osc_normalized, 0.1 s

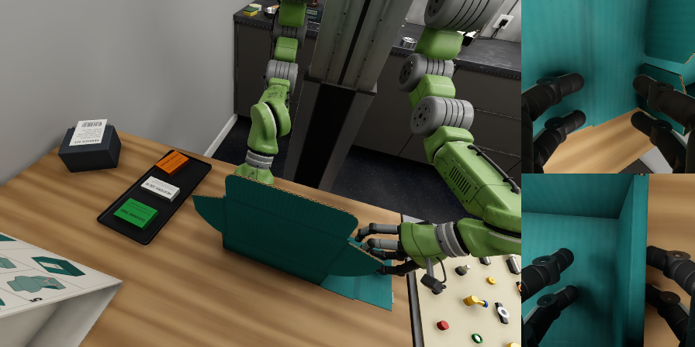R 575 -152 909, 52 -4 -86, 4 -100 6, 56, tips 19 -36 146, 18 36 147, -18 36 147, -18 -35 146. L 558 146 923, -3 -58 -82, -4 -82 58, 39, tips 18 28 146, 18 -28 147, -18 -28 147, -18 29 146. Base. Camera 879 -53 1427, -67 -15 -73, -30 95 9

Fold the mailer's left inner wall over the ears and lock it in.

[0.000, 0.000, 0.000, 0.000, 0.000, 0.000, 0.12, 0.000, 0.000, 0.000, 0.000, 0.000, 0.000, 0.000, 0.000, 0.000, 0.000, 0.000, 0.000, 0.054, 0.118, -0.002, 0.000, 0.000, 0.000, 0.37, 0.000, 0.000, 0.000, 0.000, 0.000, 0.000, 0.000, 0.000, 0.000, 0.000, 0.000, 0.000, 0.000, 0.000, 0.000]
